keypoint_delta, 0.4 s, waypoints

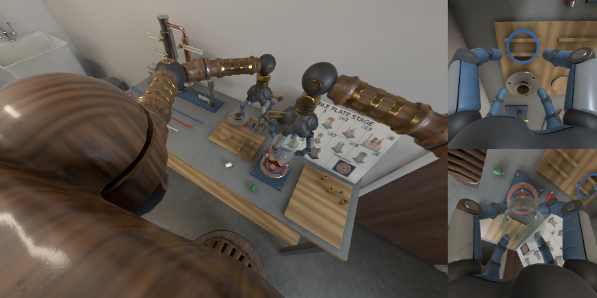R 249 531 394, 0 100 0, 74 0 67, 93, tips 0 -57 178, 56 0 178, 0 56 178, -56 0 178. L 187 662 714, 0 100 0, 20 0 -98, 118, tips 0 69 179, 68 0 179, 0 -69 179, -68 0 179. Camera 1609, 0 82 57, 100 0 0

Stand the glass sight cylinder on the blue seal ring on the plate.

R500559500510501509488501490t500512497i484499496m499484496r517499496 L500500500501500495499500504t500500500i500500500m500500500r500500500
